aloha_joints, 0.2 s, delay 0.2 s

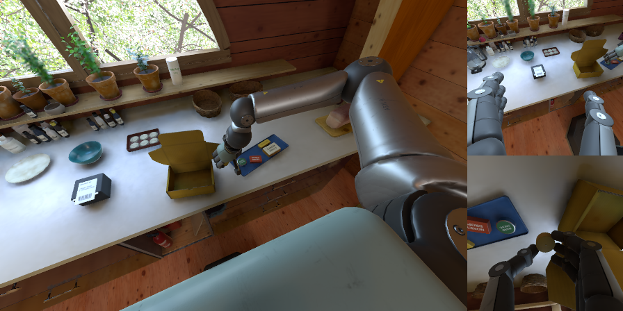R joints 96 41 -108 121 -66 -24 72, 521 -145 115, 38 9 -92, -8 99 6, 23, tips 0 -19 144, 23 19 146, 0 21 147, -23 16 146. L joints 112 146 -53 137 -76 44 170, 241 471 428, 82 -24 -52, -33 -94 -9, 126, tips 0 76 145, 23 -74 147, 0 -74 147, -23 -74 147. Torso joints 718. Base. Head -21 51. Camera 122 -27 661, 58 -23 -78, -36 -93 0
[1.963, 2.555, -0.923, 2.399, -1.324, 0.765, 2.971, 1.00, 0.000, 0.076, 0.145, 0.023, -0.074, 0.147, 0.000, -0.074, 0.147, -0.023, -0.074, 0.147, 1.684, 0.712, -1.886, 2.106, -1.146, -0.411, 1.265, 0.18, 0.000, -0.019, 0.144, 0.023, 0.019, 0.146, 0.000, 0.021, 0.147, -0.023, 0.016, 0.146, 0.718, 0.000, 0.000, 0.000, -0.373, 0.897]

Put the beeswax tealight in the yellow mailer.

[1.957, 2.548, -0.910, 2.395, -1.326, 0.772, 2.979, 1.00, 0.000, 0.076, 0.145, 0.023, -0.074, 0.147, 0.000, -0.074, 0.147, -0.023, -0.074, 0.147, 1.713, 0.496, -1.874, 1.892, -1.174, -0.148, 1.056, 0.06, 0.000, -0.015, 0.144, 0.023, 0.017, 0.146, 0.000, 0.015, 0.146, -0.023, 0.016, 0.146, 0.714, 0.000, 0.000, 0.000, -0.373, 0.897]
